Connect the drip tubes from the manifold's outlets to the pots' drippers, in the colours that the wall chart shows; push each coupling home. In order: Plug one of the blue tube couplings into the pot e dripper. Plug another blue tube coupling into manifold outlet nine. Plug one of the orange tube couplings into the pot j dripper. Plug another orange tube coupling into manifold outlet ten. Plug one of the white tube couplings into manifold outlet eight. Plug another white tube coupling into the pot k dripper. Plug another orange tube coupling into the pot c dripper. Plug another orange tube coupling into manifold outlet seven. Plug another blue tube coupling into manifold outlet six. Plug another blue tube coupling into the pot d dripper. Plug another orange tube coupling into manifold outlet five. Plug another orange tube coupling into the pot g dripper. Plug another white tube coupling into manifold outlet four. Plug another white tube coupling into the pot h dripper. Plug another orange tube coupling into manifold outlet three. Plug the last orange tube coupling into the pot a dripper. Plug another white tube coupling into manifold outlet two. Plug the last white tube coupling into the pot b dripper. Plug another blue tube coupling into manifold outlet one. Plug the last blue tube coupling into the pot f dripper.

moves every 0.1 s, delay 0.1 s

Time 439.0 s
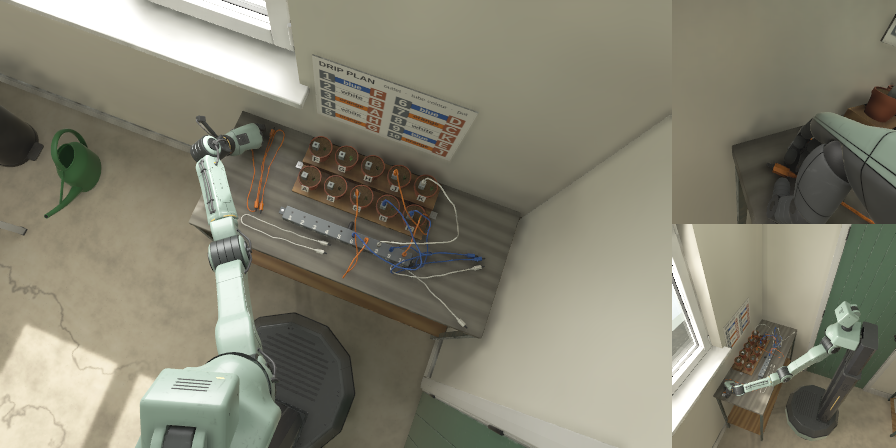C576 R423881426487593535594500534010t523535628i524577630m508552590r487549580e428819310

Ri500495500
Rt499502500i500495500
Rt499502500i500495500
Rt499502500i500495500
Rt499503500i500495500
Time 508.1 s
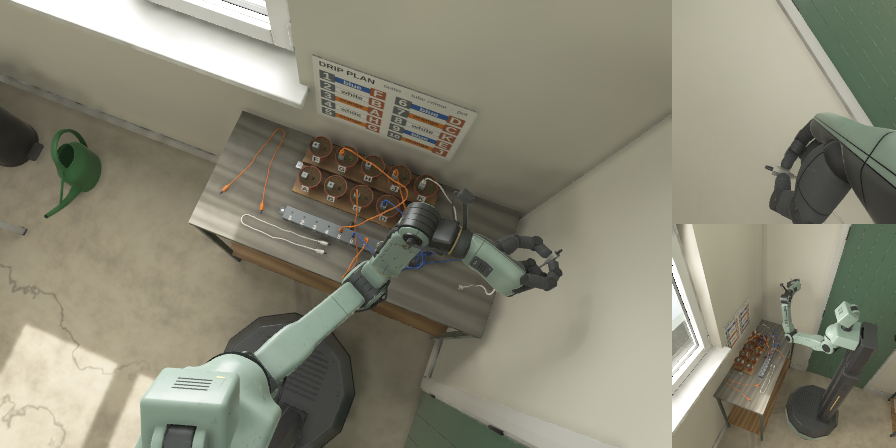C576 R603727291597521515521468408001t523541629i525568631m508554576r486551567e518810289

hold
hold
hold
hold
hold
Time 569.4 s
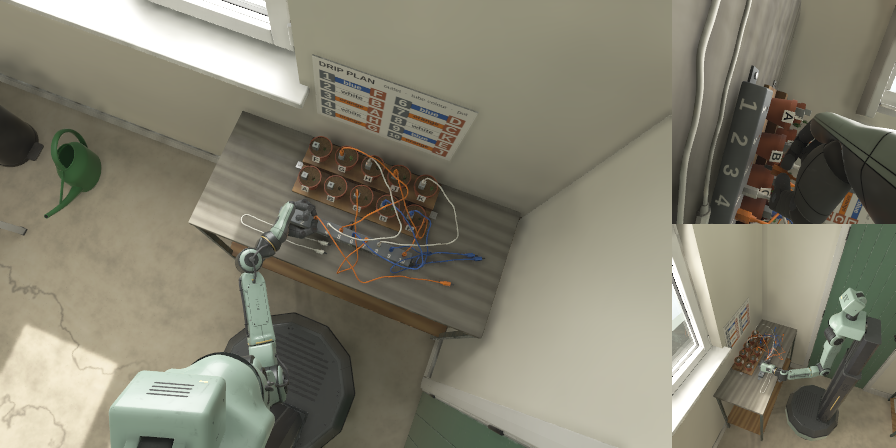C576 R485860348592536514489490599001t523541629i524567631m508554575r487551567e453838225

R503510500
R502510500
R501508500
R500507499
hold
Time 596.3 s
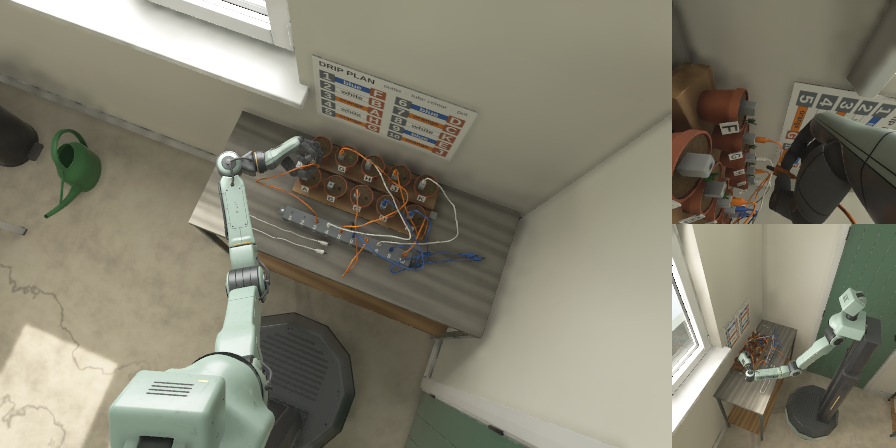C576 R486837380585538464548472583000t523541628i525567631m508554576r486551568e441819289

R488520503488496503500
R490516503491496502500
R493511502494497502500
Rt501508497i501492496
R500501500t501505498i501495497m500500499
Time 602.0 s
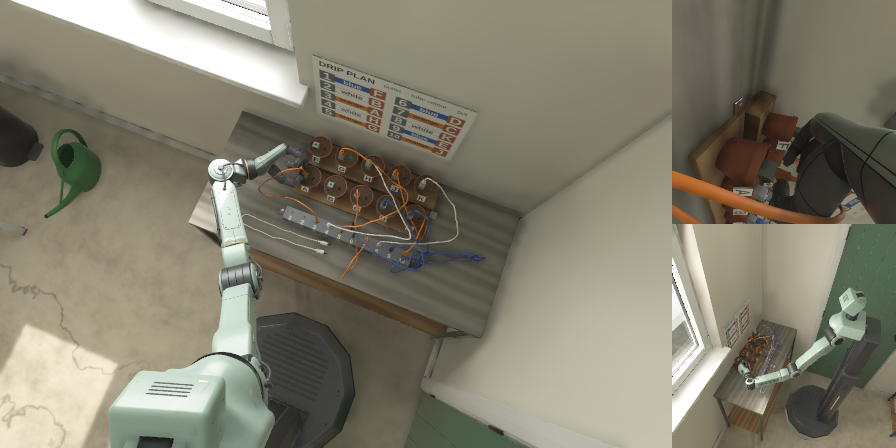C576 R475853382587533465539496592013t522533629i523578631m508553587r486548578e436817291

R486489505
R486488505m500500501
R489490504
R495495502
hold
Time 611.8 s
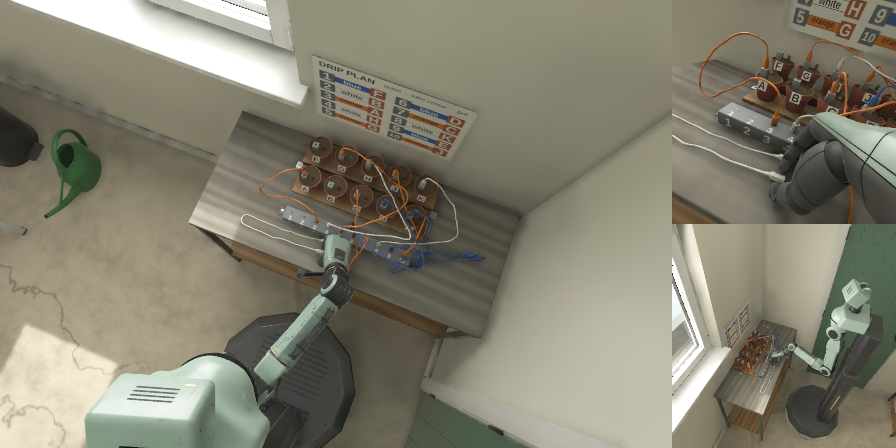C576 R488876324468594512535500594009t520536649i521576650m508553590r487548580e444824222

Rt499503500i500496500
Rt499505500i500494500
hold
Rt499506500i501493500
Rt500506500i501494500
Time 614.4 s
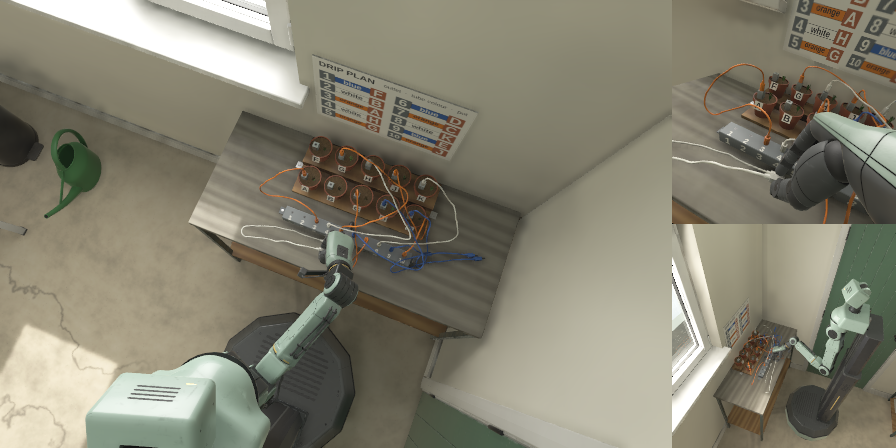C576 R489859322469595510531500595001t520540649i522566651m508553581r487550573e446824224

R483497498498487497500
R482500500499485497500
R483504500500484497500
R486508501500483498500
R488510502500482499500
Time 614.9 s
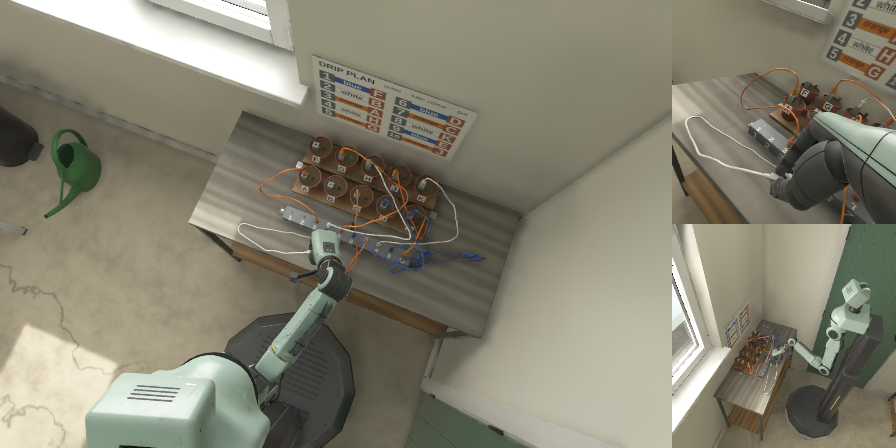C576 R480860321474597500505501600001t520540649i522566651m508553581r487550573e446824224

R491511503500483500500
R492511503500483501500
R492510504499483502500
R491509505499483503500t502506498m500500501r500499500
R490508505499483503500t502507498i500493498
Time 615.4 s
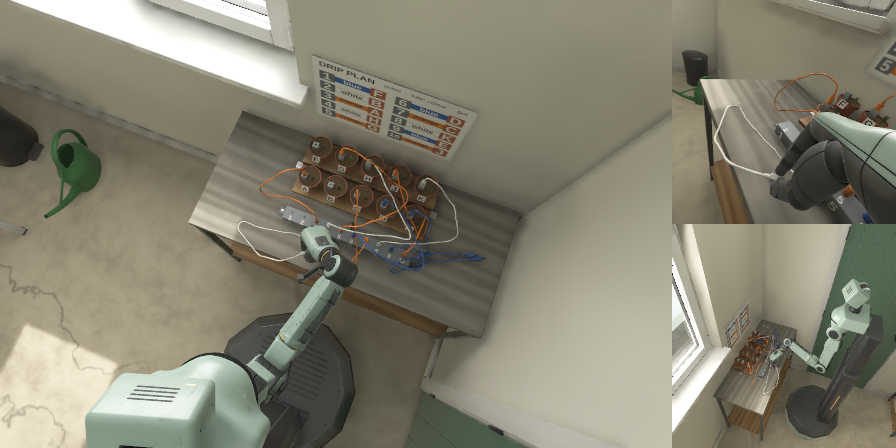C576 R475865323475596491472501596001t520540649i522566651m508553581r487550573e452824231

R489509505499483503500t502508498i501493497m500500499r500500499
R489509504499484503500i501492497m500500498r500501498
R489509503499486504500t502509498i502491497m500500497r500501497
R492511501499490503500m500500497r500501497
R495512501499493502500m500501497
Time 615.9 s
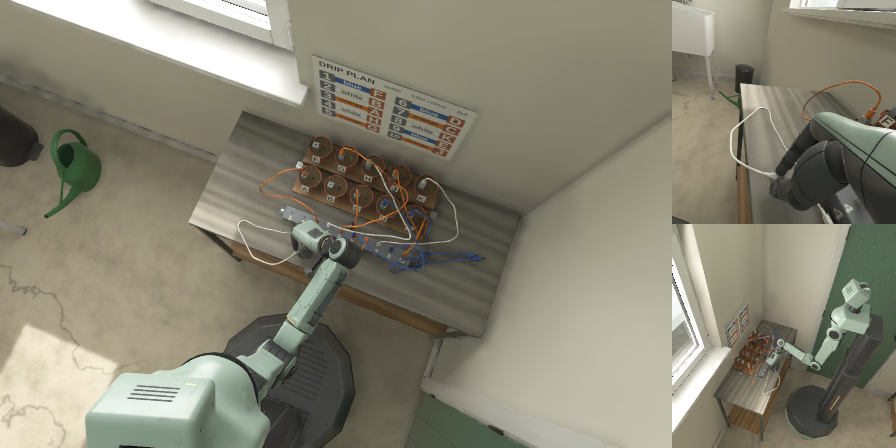C576 R469871324473594481444501583000t520540649i522566651m508553579r487551570e458824240

R497512500t501509498m500501497r500501498
R499512500500499500500t501507499i500493498m500501499r500500499
R500509500t501506499i500494498m500500501r500500501
R500506500t500504499i500496499
R500505500t500501499i501498499m500499500r500500501
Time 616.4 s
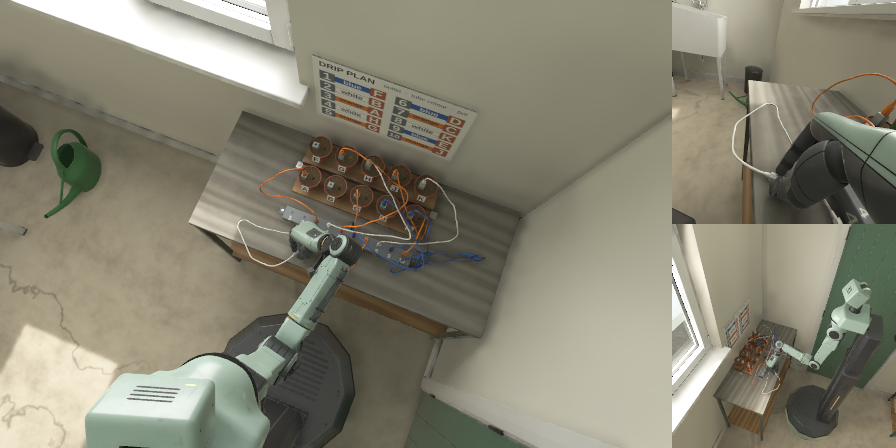C576 R468876324473594479440501580001t521540649i522566651m508554577r487551569e459823243

Rt499500500i501500500m500500499r500500499
Rt499499500i501500500
Rt499499500i500501500
Rt499498500i500501500
Rt498496500i499503500
Rt498492500i499510499m500500502r500499503
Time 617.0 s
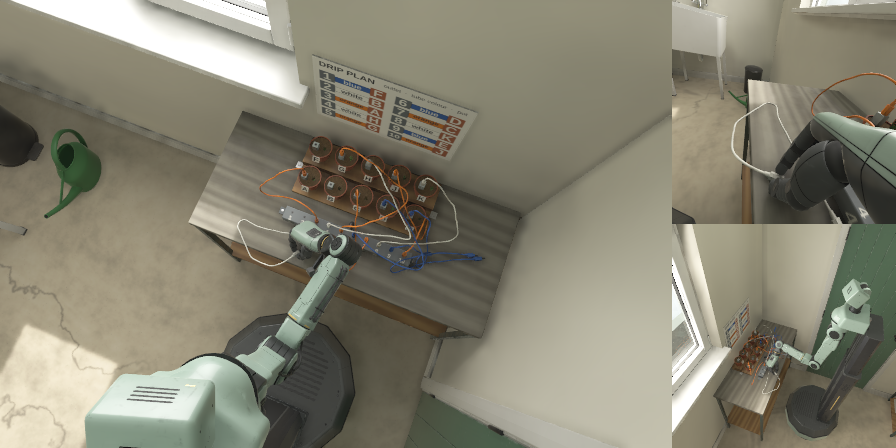C576 R468876325473594479440501580002t522539649i523568651m508554577r487551568e459823243

Rt497489500i497514499m500501505r500499506
Rt496488500i497515499m500499508r500497508
Rt496487500i497512499m500499504r500499507
Rt496489501i498508500m500498506r500499505
Rt498498501i500502501m500499506r500500503
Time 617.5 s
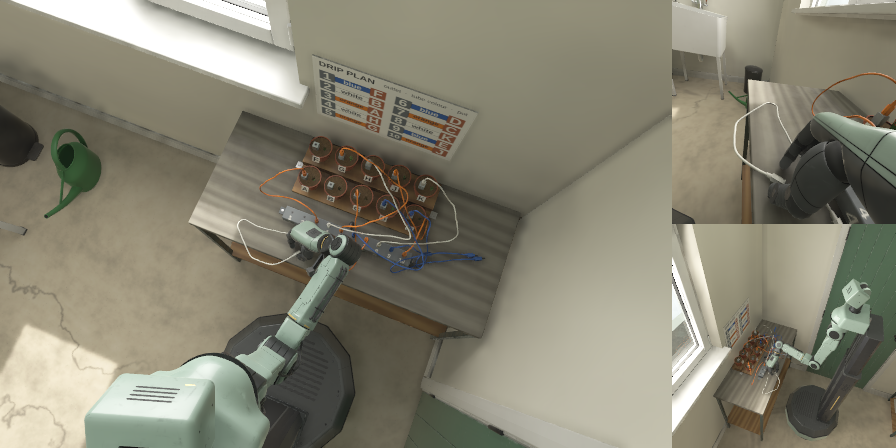C576 R468876325473594479440501580014t521533648i520581649m508553584r487548576e459823243

Rt499501501
Rt499502501r500500501
Ri500498501
Ri500497500
Ri500496500
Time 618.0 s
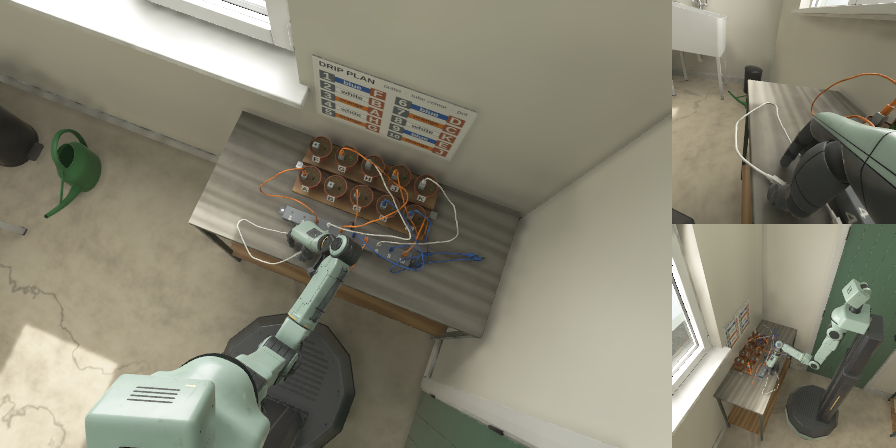C576 R468876325473594479440501580016t521533648i520584650m508552589r487548579e459823243

Ri500498500
Rt499505499i500495499m500501498r500500499
R499503499t499508498i501492498m500499496r500500496
R499498499m500500496
R499490500m500500496r500500496
R500479500m500500496r500500497
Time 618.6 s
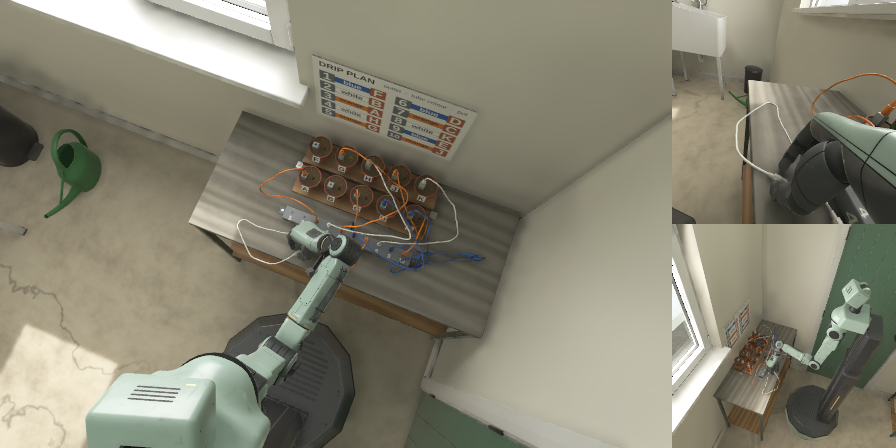C576 R468875324473594479440501580005t520540647i521575648m508552585r487549576e459823242

R500471500t500501500m500500496r500500497
R500467500t499494502i499504502m500500506r500500505
R500468500t500496501i499504501
R500474501t500501500i500498500m500501503r500500503
R500481501t500497501i500501501m500501502r500500502
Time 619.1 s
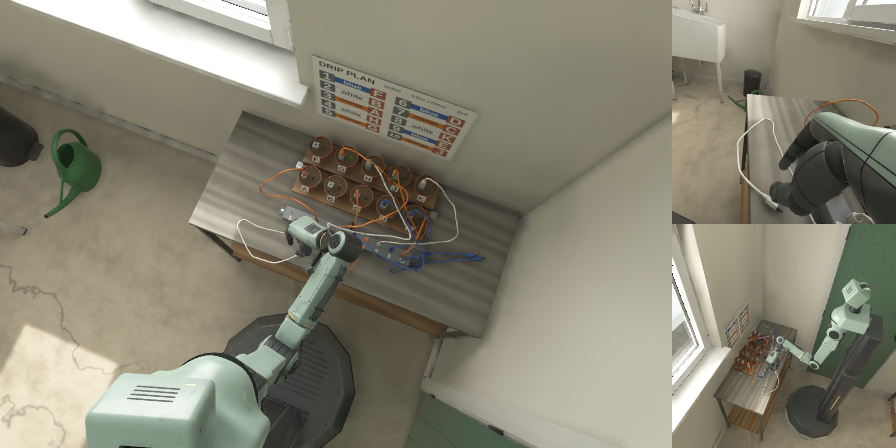C576 R468859324473594480441501580009t520537648i521578649m508552589r487548579e460823243

R500490500
hold
hold
hold
Rt500495501i499507501
Rt500483502i498519502
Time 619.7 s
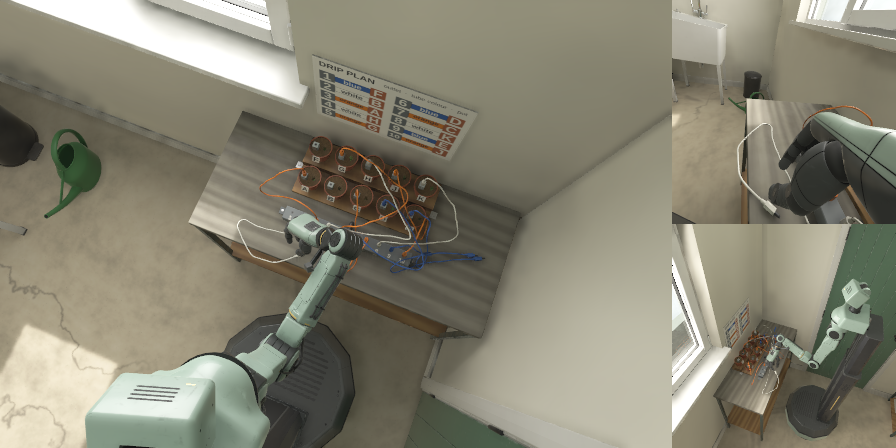C576 R468855325473594479441501580012t519534649i521579651m508553589r487548580e460823244

Rt500467501i499532501
Rt500463499i499531499
Rt501473497i501525496
Rt501486497i501515496
Rt500492498
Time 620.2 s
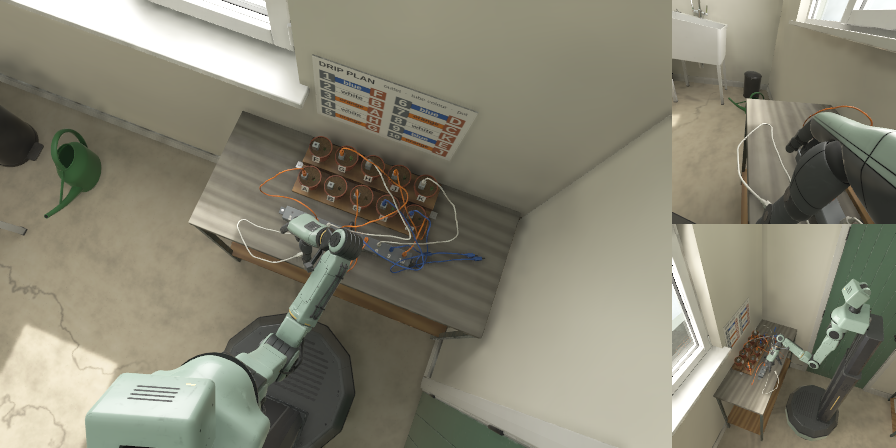C576 R468855324473594479441501580074t520493649i520619650m508553590r487548580e460823244

Rt501495499i500504499
Rt500497499i500501500
hold
R500499500t499500500
R500495500e500495500
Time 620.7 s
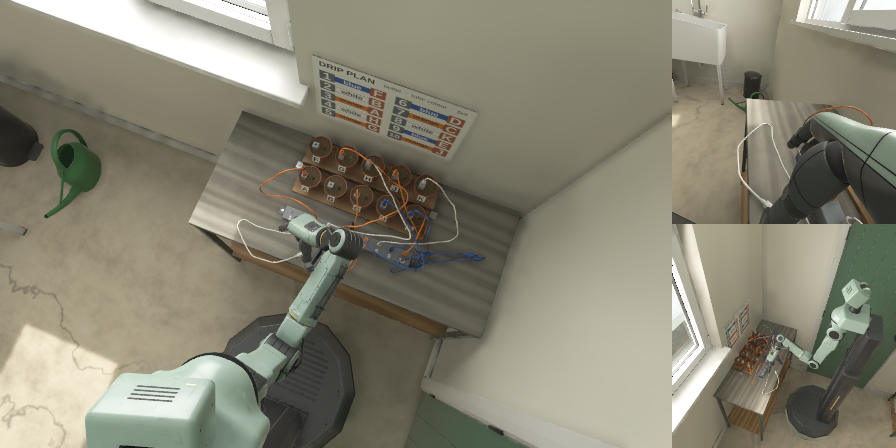C576 R468855324473594479441501580083t520487647i520625648m508553590r487548580e460823244

R500487500e500487500
R500480500e500481500
R500475500e501479501
R500475500e501479501
R500479500e500480500
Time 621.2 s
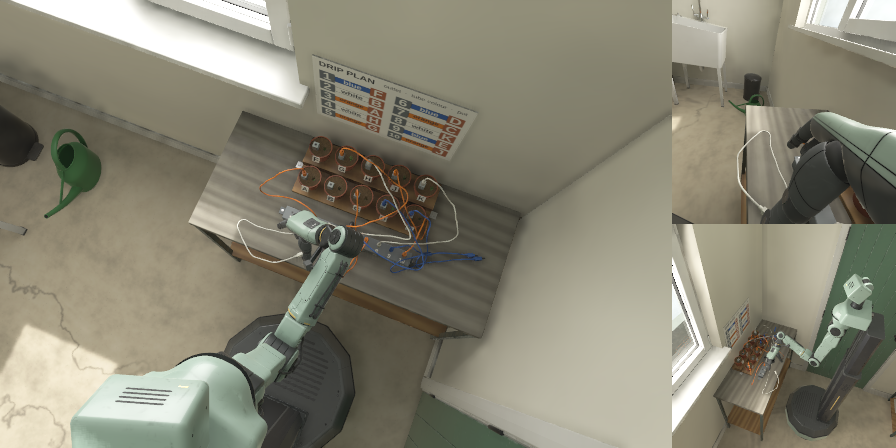C576 R468845325473594479440501580083t519487647i520625648m508553590r487548580e461816245

R500481500e500480500
R500485500e499480499
R500492500e499485499
hold
hold
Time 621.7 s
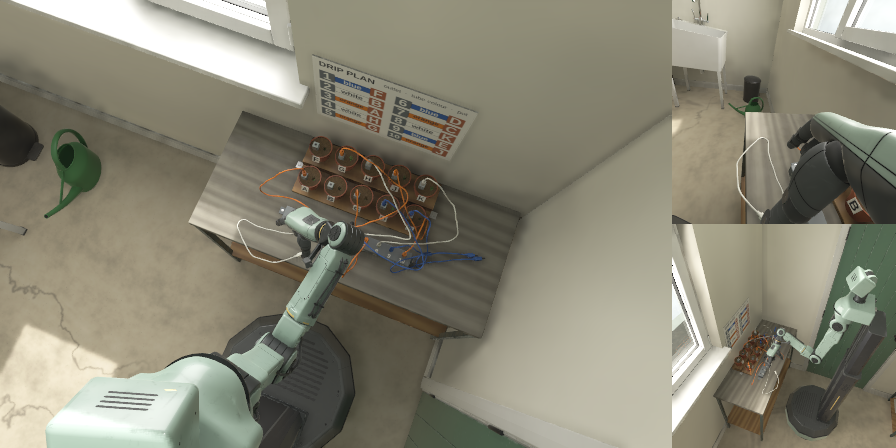C576 R468838324473594479441501580083t519487647i520625648m508553590r487548580e460805245

hold
hold
hold
B494500500
B481500500
B467500500
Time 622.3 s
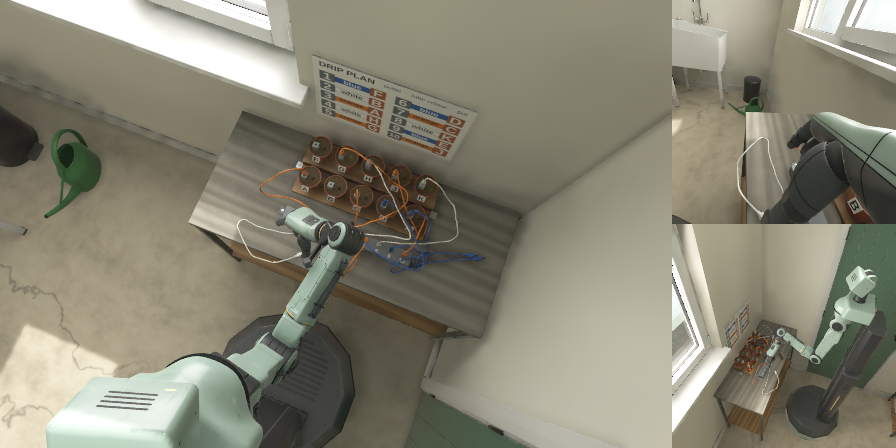C576 R468838324473594479440501580083t519487647i520625648m508553590r487548580e460805244

B458500500
B456500500
B459500500
B468500500
B482500500
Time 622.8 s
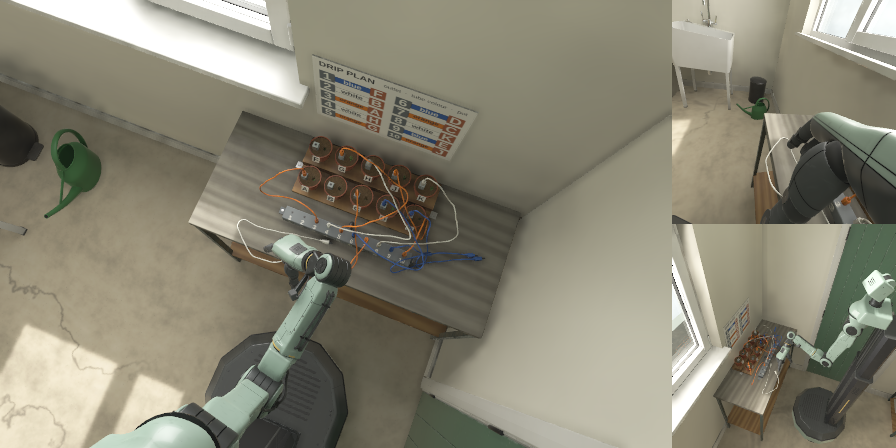C576 R459838302473594480440500580083t519487647i520625648m508553590r487548580e451805221

hold
hold
hold
hold
hold
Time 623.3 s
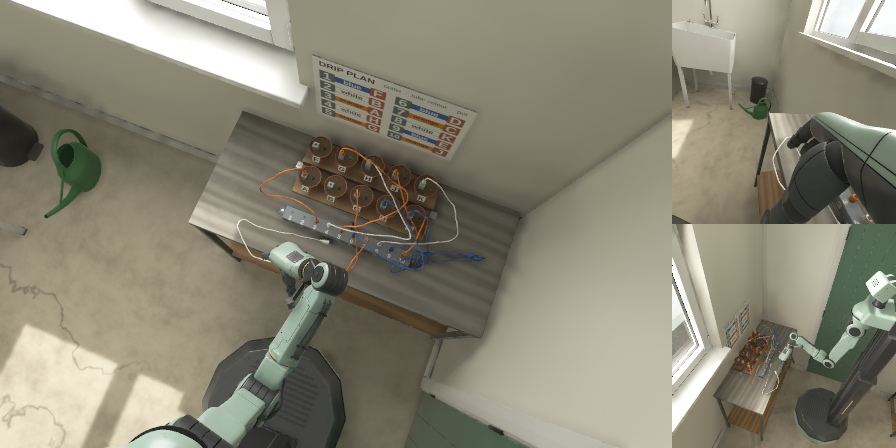C576 R458838300473594479441501580083t519487647i520625648m508553590r487548580e450805220

hold
hold
hold
R500501502499503500500t500503501i499492501
R501501503498507499500t500507501i499489501
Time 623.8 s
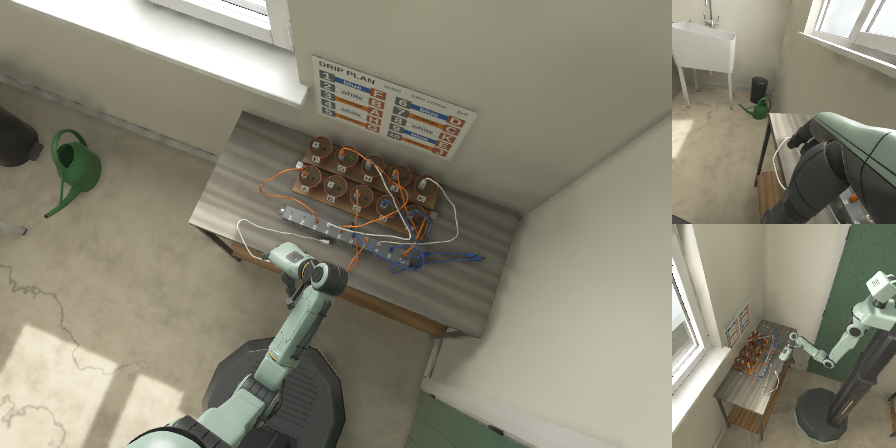C576 R458838300473594479440501580083t519487647i520625648m508553590r487548580e450805220

R501502504497511499500t500510501i500487501
R502503506497513499500t500511500i500489500
R502504508496515498500t500510500i500489500
R502504509496517498500t500510500i500490496
R502504508496518498500t500510500i500490491
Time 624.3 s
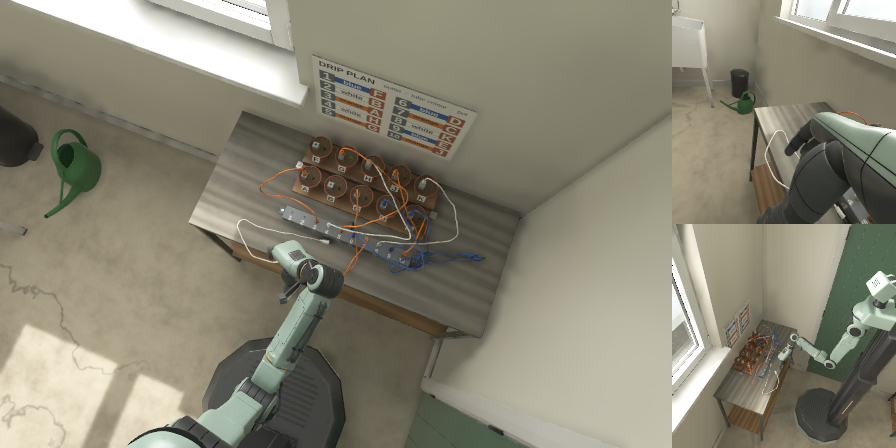C576 R459839303471593479459507591060t520500649i519606650m508553590r487548580e449806218

R502504508496517498500t500510496i501490486
R502504508496517498500t500511489i502491485
R503504508496518498500t501511484i502491490
R503504508496518498500t502509484i502491495
R502504507496517498500t502508490i502490499
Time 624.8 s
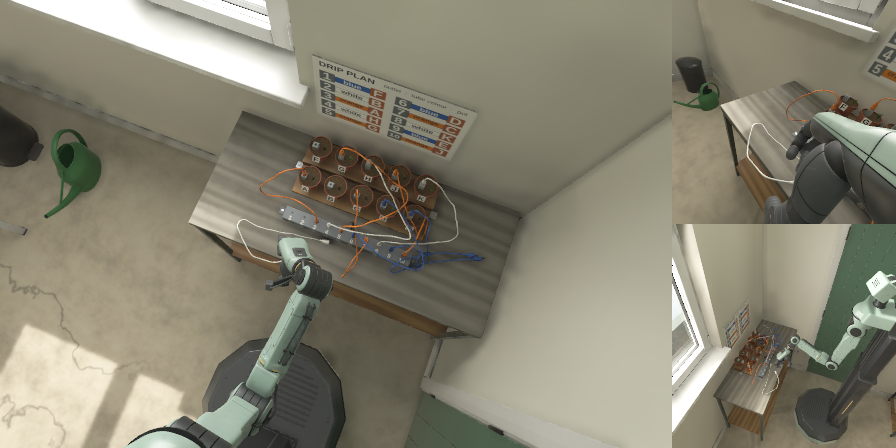C576 R460842308467593482492516598034t520518639i522589632m508553590r487548580e446806215

R501505506497517498500t501509496i501494500
R502505507497517498500t500509499i500496500
R502505507497517498500
R503505507496518498500t500502500
R502505506496518498500t500501500
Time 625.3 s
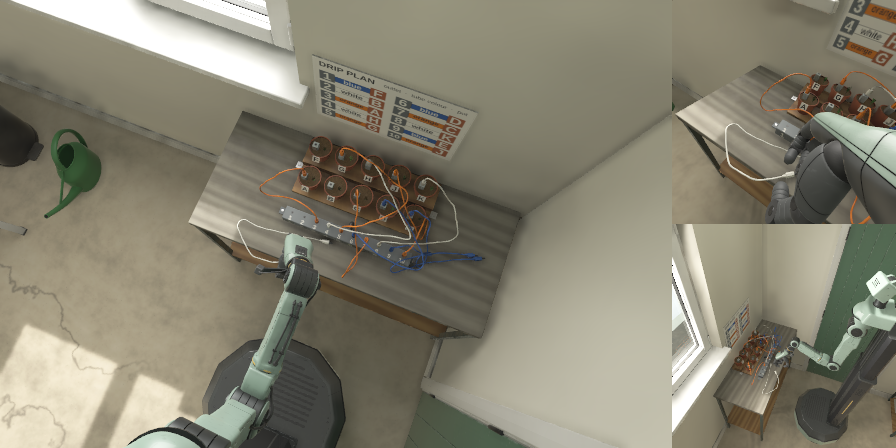C576 R461844312464593487525523594016t522531629i523579631m508553590r487548580e445806213

R502505506497517497500t500502500
R502506506498517497500t500501499i500497499m500500499r500500499
R502506505498518498500i500499500m499500500r499500500
R502507505497518498500t500501500r499500500
R502507505497517498500i500501500m500500501r500500501
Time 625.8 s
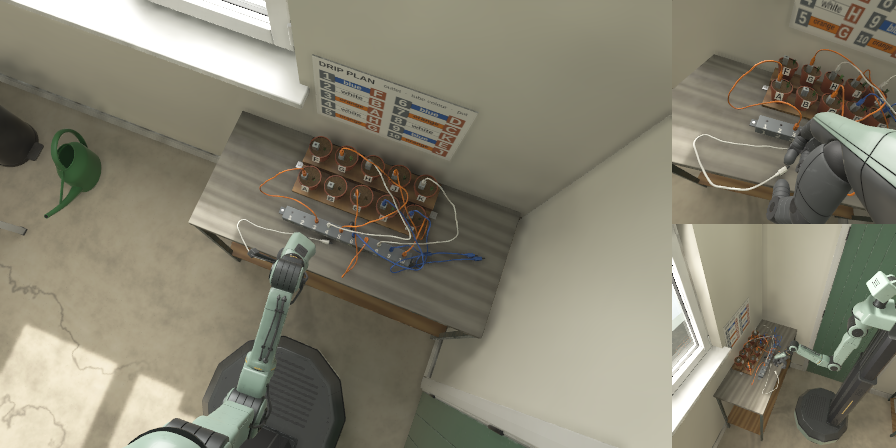C576 R462847315464593493556527578013t522533628i523577630m508553589r487548579e444806213

R501507505498517498500i500501500
R501506505498518498500
R502507504498518498500
R501507504498517498500
R501507503498517497500
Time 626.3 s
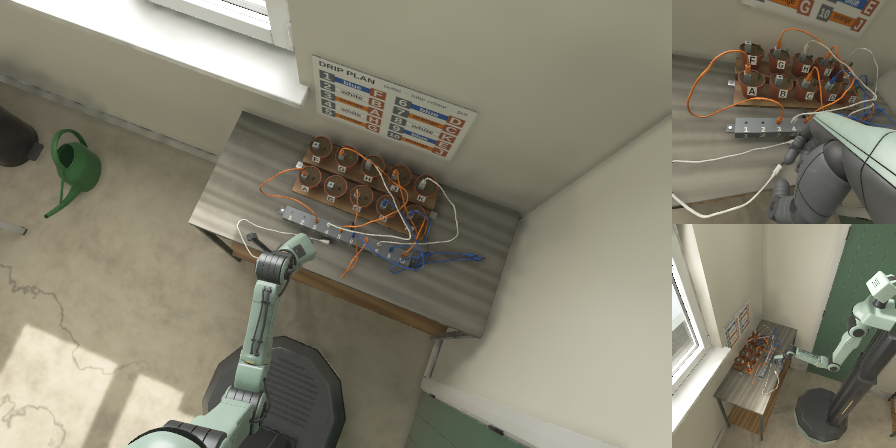C576 R463851318467594501580528553013t522534629i523579630m508553590r487548580e443806215

R502507503499518497500
R501507503499518497500
R500507503499518497500
R501507503499517497500
R501508502499517497500
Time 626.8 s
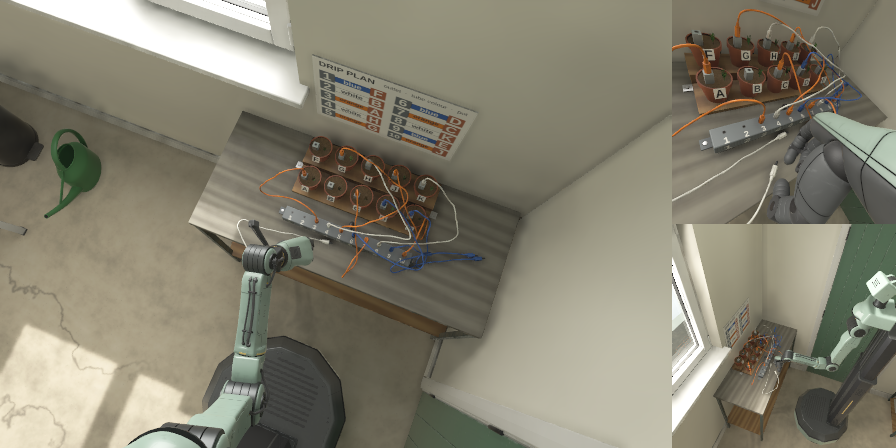C576 R464855321473596510595524522013t522534629i523579630m508553590r487548580e443806219

R500507501499518497500
R500507501499518497500
R500507501499517497500
R500507501499517497500
R499507500499518496500
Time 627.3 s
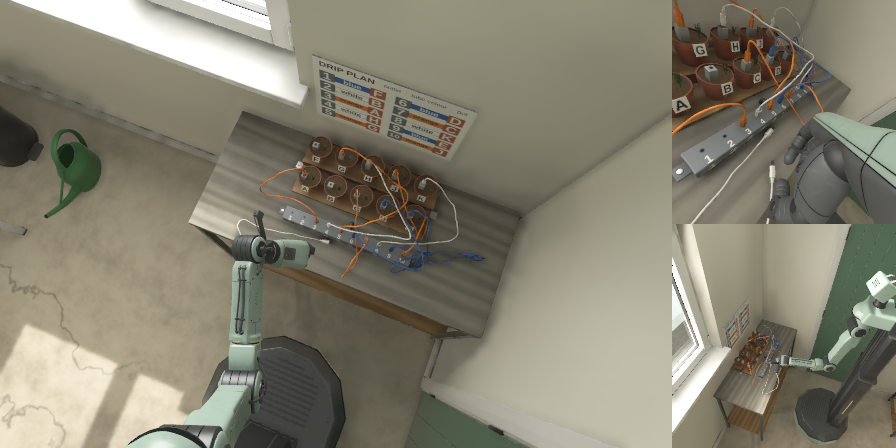C576 R465860322483597516598519488013t522534629i523579630m508553590r487548580e442805226

R499506500500518496500
R499506499500517497500
R499506500499517497500
R498507499499517496500
R498507499499517496500
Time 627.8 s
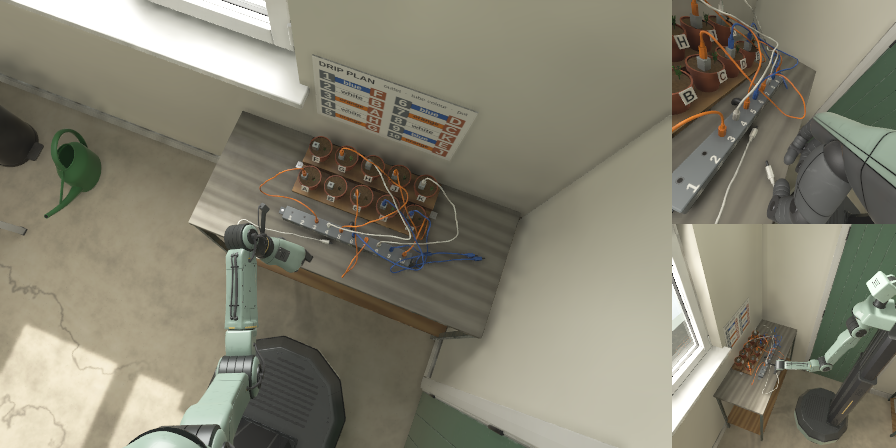C576 R465864322497598519587511453013t522534629i523579630m508553590r487548580e440802236

R498506499499518496500
R498505499499518496500
R498506499499517496500
R498506499499517496500
R498505498500517496500
